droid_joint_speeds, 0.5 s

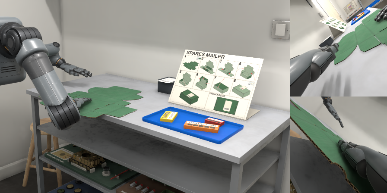R joints 0 44 -58 113 -44 -33 76, 443 -42 750, 42 18 -89, 79 42 46, 28, tips 58 103 74, 33 142 97, 6 153 101, -22 145 97. L joints 44 39 -18 52 99 -71 -74, 686 269 826, 13 -30 -95, -38 86 -33, 28, tips 58 -103 74, 33 -143 97, 6 -153 102, -22 -144 97. Torso joints 621. Base. Camera -569 -1278 1307, 75 60 -28, 63 -78 2

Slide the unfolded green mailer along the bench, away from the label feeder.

[-0.03, -0.04, 0.02, -0.08, -0.07, 0.06, 0.04, 0.71, -0.005, 0.001, 0.000, 0.000, 0.000, 0.000, 0.000, 0.003, -0.003, 0.000, 0.000, 0.000, 0.01, 0.00, 0.00, -0.01, 0.00, 0.00, -0.01, 0.70, 0.000, 0.000, 0.000, 0.000, 0.000, 0.000, 0.000, 0.000, 0.000, 0.000, 0.000, 0.000, 0.000, 0.000, 0.000, 0.000]
